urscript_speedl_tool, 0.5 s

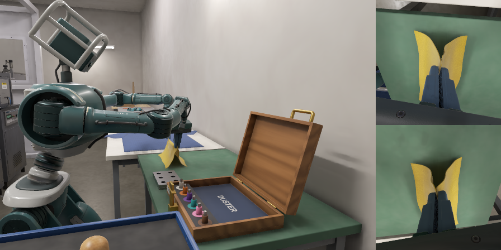R -50 278 1165, -10 96 25, -92 0 -39, 2. L -107 282 1378, 2 97 -26, 99 1 12, 2. Base. Camera 387, 0 15 99, 100 -1 0

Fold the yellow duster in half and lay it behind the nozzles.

speedl(in_tool([0.066, -0.009, -0.173, 0.10, 0.02, -0.03]), a=5) # right
rq_move(248) # right
speedl(in_tool([-0.140, 0.039, -0.117, -0.09, 0.02, 0.03]), a=5) # left
rq_move(248) # left
set_base([0.000, 0.000, 0.000])
